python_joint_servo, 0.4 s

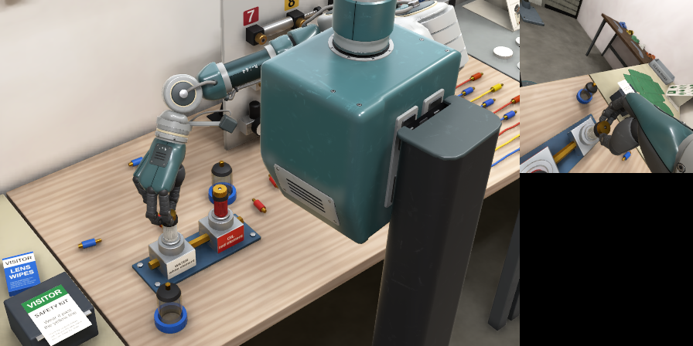R joints 60 31 -88 93 -84 56 120, 420 39 139, -2 0 -100, -36 93 0, 17, tips 10 30 123, 24 61 125, 6 64 125, -10 43 56, -22 42 50. Torso joints 858. Base. Camera -480 708 1136, 55 -55 -63, -71 -71 1
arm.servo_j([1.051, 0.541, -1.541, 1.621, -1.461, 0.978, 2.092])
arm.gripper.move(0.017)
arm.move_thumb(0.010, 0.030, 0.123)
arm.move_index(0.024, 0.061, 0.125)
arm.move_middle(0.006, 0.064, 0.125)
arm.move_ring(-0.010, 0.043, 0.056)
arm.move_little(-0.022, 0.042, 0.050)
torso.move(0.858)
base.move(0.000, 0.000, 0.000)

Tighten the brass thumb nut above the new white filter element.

arm.servo_j([1.050, 0.552, -1.542, 1.636, -1.479, 0.959, 2.109])
arm.gripper.move(0.003)
arm.move_thumb(0.023, 0.051, 0.116)
arm.move_index(0.022, 0.051, 0.121)
arm.move_middle(0.005, 0.052, 0.120)
arm.move_ring(-0.010, 0.042, 0.056)
